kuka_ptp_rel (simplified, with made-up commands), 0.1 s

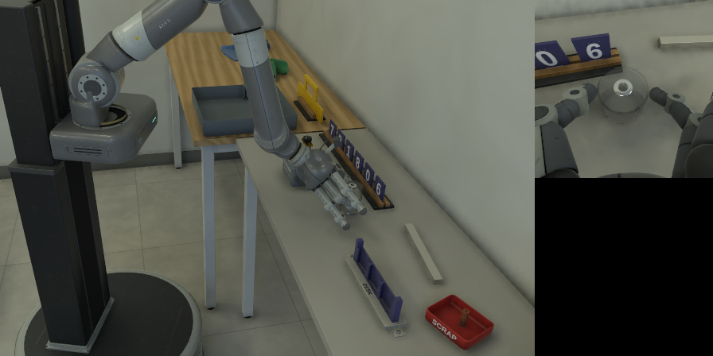R joints -10 44 -12 120 -1 -44 116, 726 9 51, 80 6 -60, 7 -100 0, 72, tips 0 -49 173, 30 123 159, 0 46 175, -30 123 158. Torso joints 745. Base. Camera 590 -1248 829, -6 86 -51, 99 10 4

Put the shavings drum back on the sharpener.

GRIP(52.6)
SET_thumb({thumb_x 0.0, thumb_y 3.2, thumb_z -1.6})
SET_middle({middle_x 0.0, middle_y -0.8, middle_z 1.0})
